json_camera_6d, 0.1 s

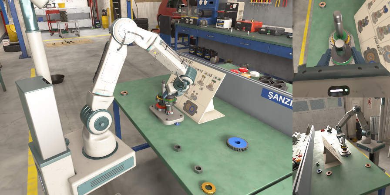R 130 -16 1189, -27 37 89, 91 -20 36, 59. Base. Camera 644, -2 -90 -43
{"arm": {"position": [0.130, -0.016, 1.189], "rotation": [-0.310, -0.908, 0.283, 0.911, -0.198, 0.362], "gripper": 0.059}, "base": [0.000, 0.000, 0.000]}

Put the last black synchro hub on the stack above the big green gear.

{"arm": {"position": [0.130, -0.017, 1.188], "rotation": [-0.310, -0.908, 0.283, 0.911, -0.199, 0.362], "gripper": 0.069}, "base": [0.000, 0.000, 0.000]}
